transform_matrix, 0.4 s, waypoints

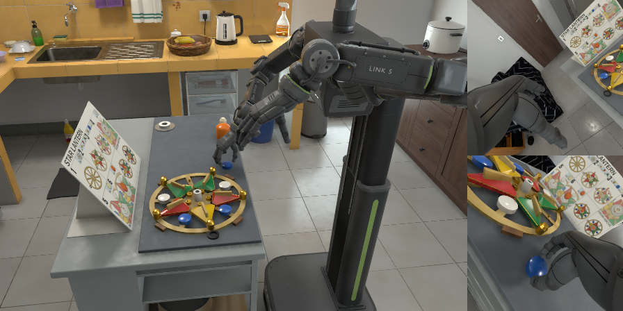R 391 -108 37, 0 0 -100, 94 33 0, 42, tips 13 12 104, 20 66 105, 5 66 105, -8 34 55, -18 32 50. L 358 432 426, 0 0 -100, -100 0 0, 81, tips 13 10 103, 18 -89 104, 3 -90 105, -11 -90 102, -24 -88 86. Base. Camera 496 1140 830, -9 -85 -52, -99 11 0
right matrix: -0.332 0.943 -0.004 0.391 0.943 0.332 -0.002 -0.108 0.000 -0.004 -1.000 0.037; gripper: 0.042; thumb: 0.013 0.012 0.104; index: 0.020 0.066 0.105; middle: 0.005 0.066 0.105; ring: -0.008 0.034 0.055; little: -0.018 0.032 0.050
left matrix: 0.001 -1.000 -0.002 0.358 -1.000 -0.001 -0.001 0.432 0.001 0.002 -1.000 0.426; gripper: 0.081; thumb: 0.013 0.010 0.103; index: 0.018 -0.089 0.104; middle: 0.003 -0.090 0.105; ring: -0.011 -0.090 0.102; little: -0.024 -0.088 0.086
base: 0.000 0.000 0.000

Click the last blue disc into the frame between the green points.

right matrix: -0.333 0.943 -0.004 0.390 0.943 0.333 -0.001 -0.109 0.000 -0.004 -1.000 0.026; gripper: 0.020; thumb: 0.013 0.017 0.104; index: 0.020 0.061 0.105; middle: 0.005 0.062 0.105
left matrix: 0.001 -1.000 -0.002 0.358 -1.000 -0.001 -0.001 0.431 0.001 0.002 -1.000 0.426
